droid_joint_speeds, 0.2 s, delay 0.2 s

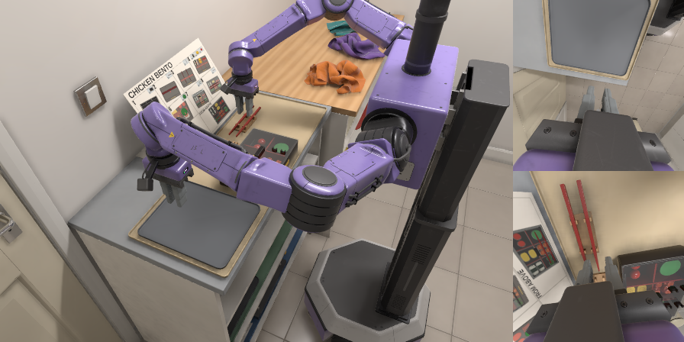R joints 120 5 44 73 114 76 -67, 571 -48 97, 0 1 -100, -100 1 0, 26. L joints 153 71 33 90 -34 -115 -42, 476 482 216, 0 0 -100, -100 1 0, 18. Torso joints 739. Base. Camera 34 916 850, 34 -64 -69, -90 -43 -4

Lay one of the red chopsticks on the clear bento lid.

[0.00, 0.00, 0.00, -0.01, 0.00, 0.00, -0.01, 0.73, -0.01, -0.01, 0.00, -0.01, 0.00, 0.01, 0.00, 0.81, 0.000, 0.000, 0.000, 0.00]
